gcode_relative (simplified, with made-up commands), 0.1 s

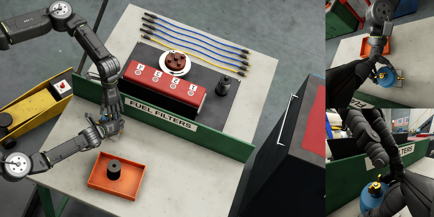R 572 213 96, -30 61 -73, 88 47 2, 64, tips 14 1 105, 19 78 106, 5 78 105, -10 78 102, -24 75 92. L 544 242 183, -23 30 -93, -56 73 38, 18, tips 51 -86 62, 23 -118 84, 5 -115 98, -14 -115 88, -35 -96 78. Base. Camera 849 -733 1800, -4 53 -85, 96 26 12

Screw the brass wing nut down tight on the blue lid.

T1 G91 G1 X0.0 Y0.0 Z0.0 A0.0 B0.0 C0.0 S49.3
T2 G91 G1 X0.3 Y-0.4 Z0.0 A0.0 B0.0 C0.0 S0.0
T2 M100 (thumb) -3.7 6.1 6.1
T2 M100 (index) 0.0 7.3 5.4
T2 M100 (middle) 0.0 37.3 -3.9
T2 M100 (ring) 1.8 32.9 3.1
T2 M100 (little) 3.7 18.5 6.0
